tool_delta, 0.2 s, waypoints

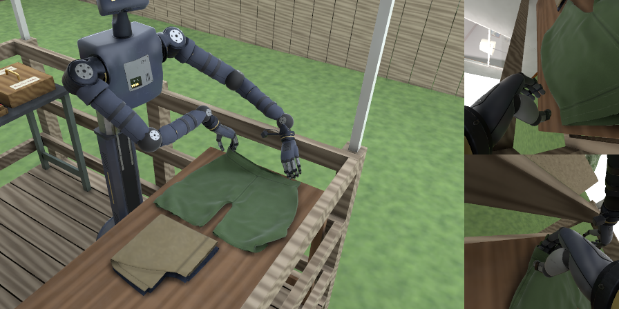R -7 1137 1610, 2 100 -9, 97 0 26, 20, tips 15 29 124, 21 65 125, 4 64 125, -12 65 122, -28 67 109. L 274 1137 1430, 37 91 -21, 26 12 96, 36, tips 15 -21 124, 21 -72 125, 4 -72 125, -12 -72 122, -27 -75 109. Base. Camera 1224, 1 59 81, 100 -2 0

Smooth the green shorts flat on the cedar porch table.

R500502492500501500499t500500500i500500500m500501500r500500500l500500500 L497500493500500500501t500500500i500500500m500500500r500500500l500501500 B500500500
